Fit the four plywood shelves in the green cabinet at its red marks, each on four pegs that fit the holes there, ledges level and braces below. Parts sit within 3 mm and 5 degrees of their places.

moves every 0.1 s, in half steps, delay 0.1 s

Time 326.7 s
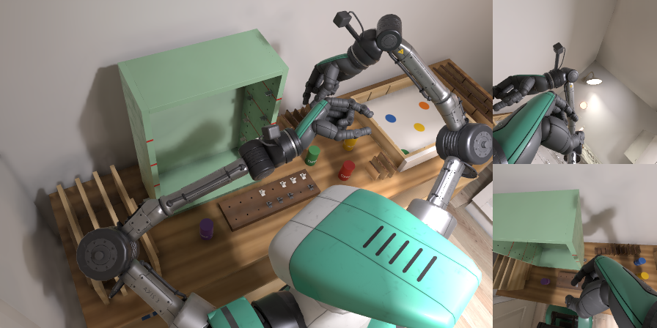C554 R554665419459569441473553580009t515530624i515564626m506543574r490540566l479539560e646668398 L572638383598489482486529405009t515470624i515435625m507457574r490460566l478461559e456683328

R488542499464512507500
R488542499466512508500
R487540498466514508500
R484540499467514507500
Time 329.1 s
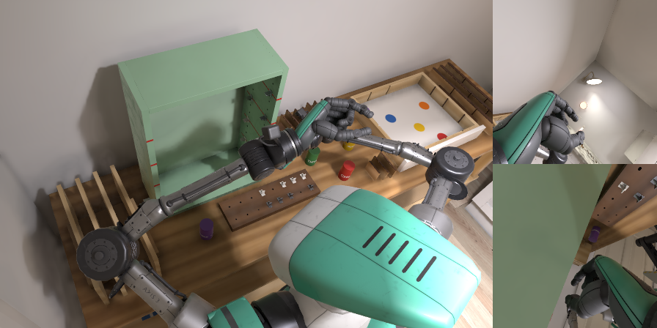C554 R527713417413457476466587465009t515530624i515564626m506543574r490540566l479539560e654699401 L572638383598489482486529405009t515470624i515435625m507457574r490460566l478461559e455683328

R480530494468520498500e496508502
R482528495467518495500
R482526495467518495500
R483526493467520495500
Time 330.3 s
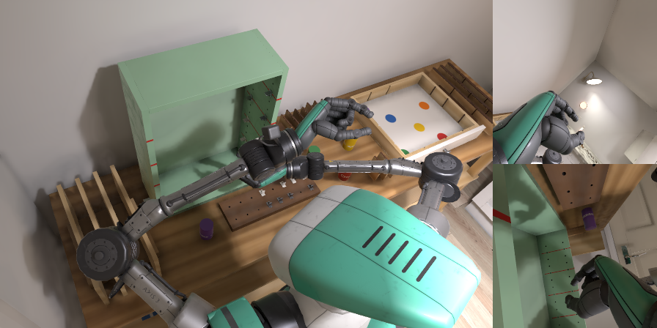C554 R517728417411468533454560434009t515530624i515564626m506543574r490540566l479539560e652706402 L572638383598489482486529405009t515470624i515435625m507457574r490460566l478461559e456683328

R497508498486506496500
R491516496472514491500
R490520493468518491500
R493520496468518491500
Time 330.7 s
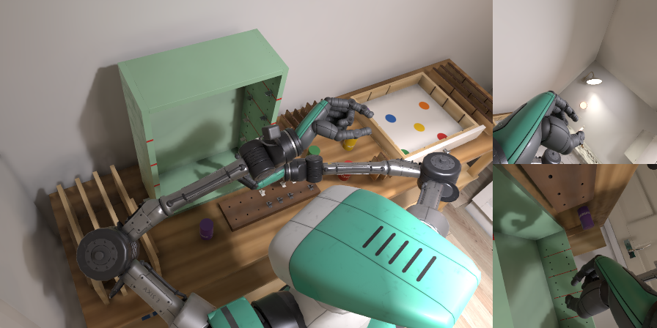C554 R516731417413476542452553430009t515530624i515564626m506543574r490540566l479539560e651707403 L572638383598489482486529405009t515470624i515435625m507457574r490460566l478461559e456683328

R495518497467516488500
R497516498467516488500
R498516496467516488500
R499518494468514486500
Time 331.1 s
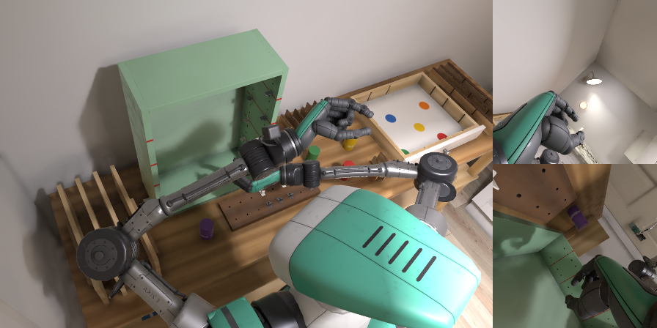C554 R515736417418496557446539425009t515530624i515564626m506543574r490540566l479539560e650708403 L572638383598489482486529405009t515470624i515435625m507457574r490460566l478461559e456683328

R501516496469514485500
R503516495469514485500
R505516496467514485500
R507514497467514485500e492488504
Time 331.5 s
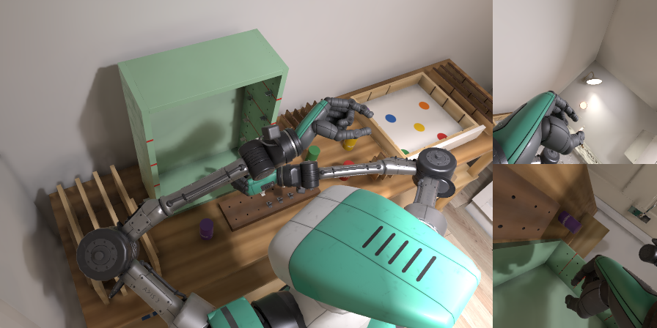C554 R516740416425519563442527423009t515530624i515564626m506543574r490540566l479539560e648705405 L572638383598489482486529405009t515470624i515435625m507457574r490460566l478461559e456683328

R508512498469516485500e495490504
R511514498471516483500
R513512499471514483500
R513512502469514485500 L500498500
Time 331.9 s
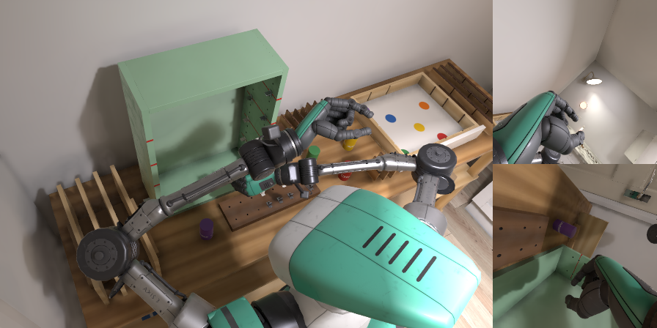C554 R519744416436543564436517425009t515530624i515564626m506543574r490540566l479539560e646702406 L572638383598489482486529405009t515470624i515435625m507457574r490460566l478461559e456683328

R516512501469516485500
R516512501468516483500
R519510503468514483500
R523510505471514483500
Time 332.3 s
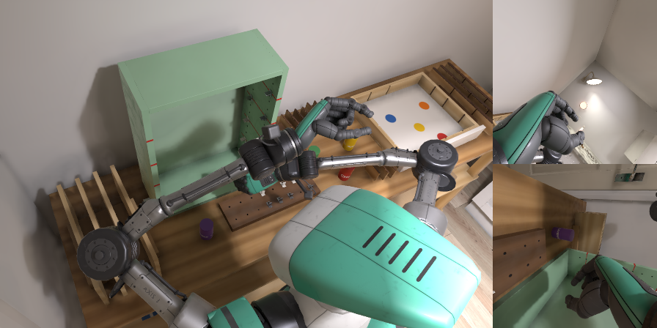C554 R523748416450564558429508430009t515530624i515564626m506543574r490540566l479539560e645699406 L572638383598489482486529405009t515470624i515435625m507457574r490460566l478461559e456683328

R523512508471516483500
R524512511469518485500
R526514515469516485500 L500500500
R528514516469516485500
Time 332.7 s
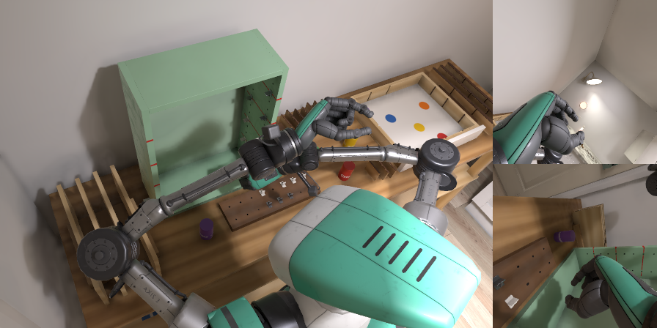C554 R529751417465581546421502438009t515530624i515564626m506543574r490540566l479539560e646697406 L572638383598489482486529405009t515470624i515435625m507457574r490460566l478461559e456683328

R529514514468518486500
R529514514470518487500
R528516516472516488500
R526520515471514490500e500500500
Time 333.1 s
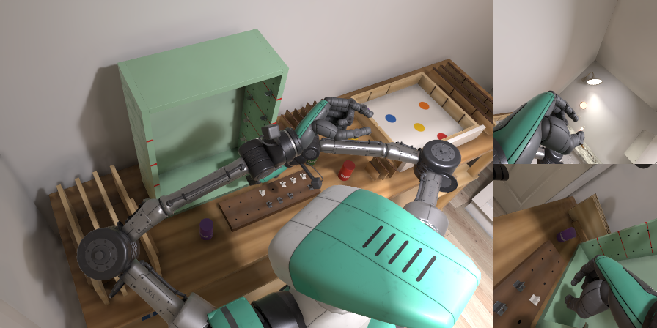C554 R535755420479593530414497449009t515530624i515564626m506543574r490540566l479539560e647698406 L572638383598489482486529405009t515470624i515435625m507457574r490460566l478461559e456683328

R523526513475512491500
R517530511483508493500
R507532504
R499528502500500500500
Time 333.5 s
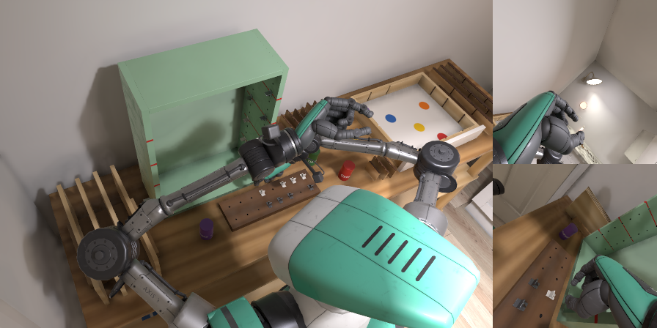C554 R540761422486598515410494456009t515530624i515564626m506543574r490540566l479539560e647699406 L572638383598489482486529405009t515470624i515435625m507457574r490460566l478461559e456683328

R498516499502498501500
hold
hold
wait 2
R511508495498502499500
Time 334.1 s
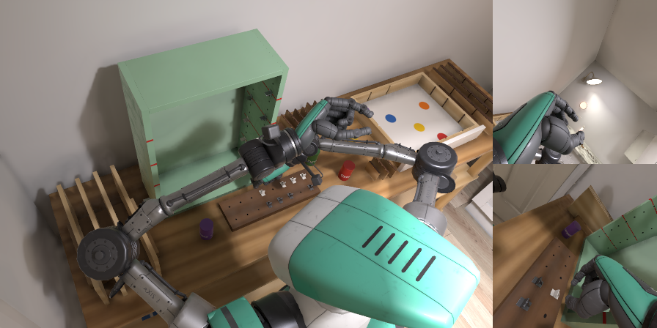C554 R540764422486598516411494455009t515530624i515564626m506543574r490540566l479539560e646701406 L572638383598489482486529405009t515470624i515435625m507457574r490460566l478461559e456683328

R518516491496504499500
R514520493
R505520496500502500500
R501522498
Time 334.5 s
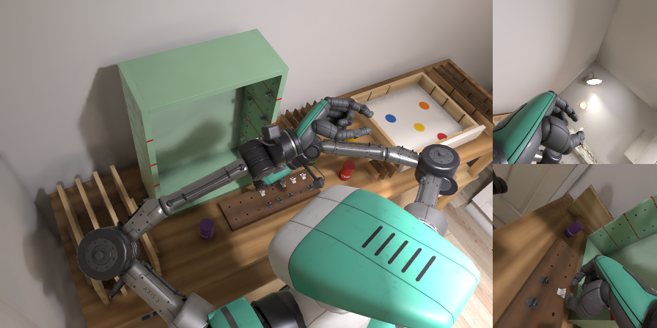C554 R542767421486598514410493457009t515530624i515564626m506543574r490540566l479539560e648702405 L572638383598489482486529405009t515470624i515435625m507457574r490460566l478461559e456683328

R501520498
R501514498
R501508498
hold
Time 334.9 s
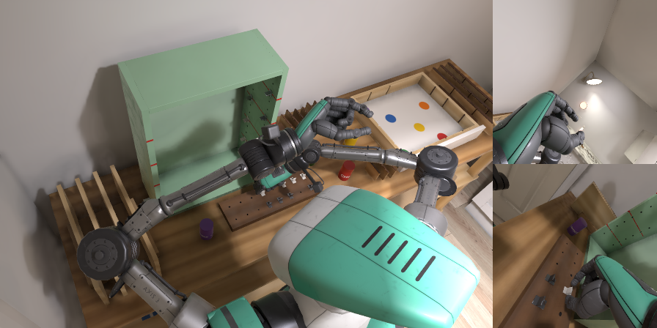C554 R542771420486598514410494458009t515530624i515564626m506543574r490540566l479539560e648703405 L572638383598489482486529405009t515470624i515435625m507457574r490460566l478461559e456683328

hold
hold
Rt500504500i500495500
hold
Ri500494500
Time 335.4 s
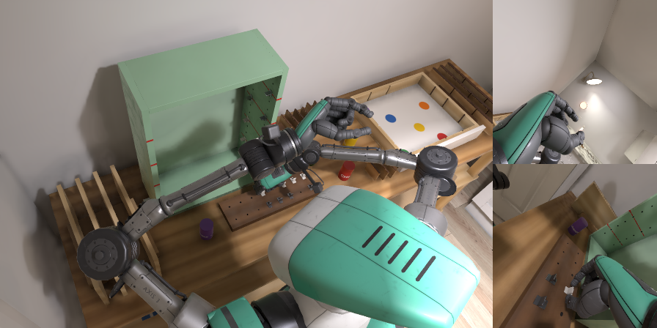C554 R543772420486598514410494458006t515531624i515562626m506543574r490540566l479539560e648703405 L572638383598489482486529405009t515470624i515435625m507457574r490460566l478461559e456683328

Rt500503501i501494500
Rt500503500i500499499
Rt500502500i500499499
R500500500t501504498i501493498m500500499r500500499l500500499
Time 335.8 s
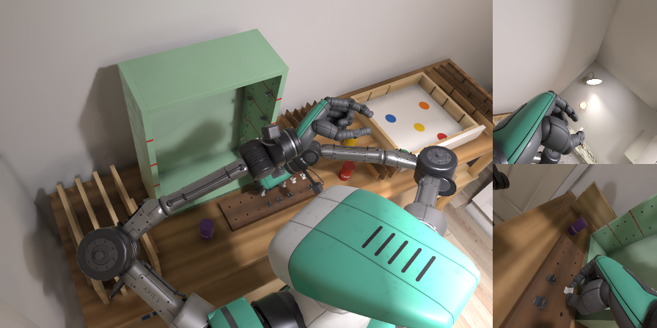C554 R542772420486598515410494458003t515534625i516559626m506543574r490540566l479539560e648703405 L572638383598489482486529405009t515470624i515435625m507457574r490460566l478461559e456683328

Rm500500497r500500497l500500498
Rl501500497
Rm500500497r500500497
Rt500504499m500500497r500501498l500501498
Rr500501498
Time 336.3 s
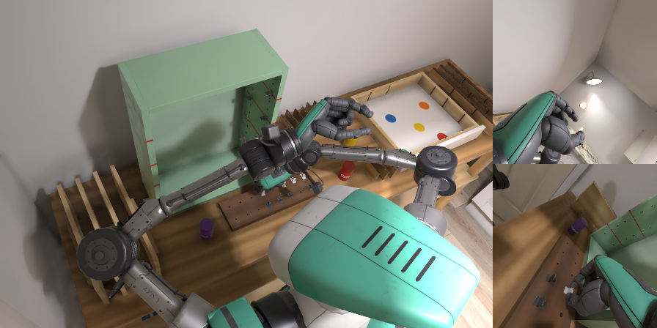C554 R542772420486598515410494458002t515534624i516557626m506543571r490540562l479539557e648703405 L572638383598489482486529405009t515470624i515435625m507457574r490460566l478461559e456683328

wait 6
R500498500
R500496500
R500494500
R502492501
